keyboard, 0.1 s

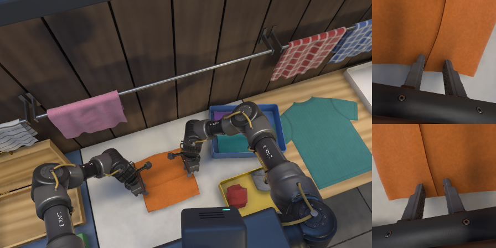R 13 1253 333, -9 95 -29, -36 25 90, 31. L -180 1250 251, 28 95 -15, 36 -25 -90, 30. Camera 1284, 0 91 42, 100 0 0

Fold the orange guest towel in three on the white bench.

R> a3 f1 w6 i1 j1 L> a2 r1 w5 i1 j1
